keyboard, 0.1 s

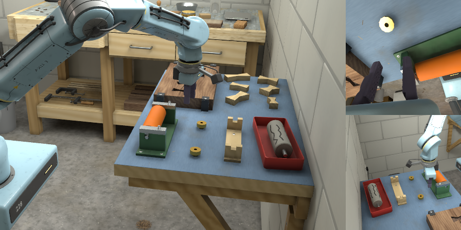R 57 473 1147, 0 100 1, -37 1 -93, 37. Camera 571, 1 42 91, 100 -3 0

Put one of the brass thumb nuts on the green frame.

> d9 f13 s2 e2
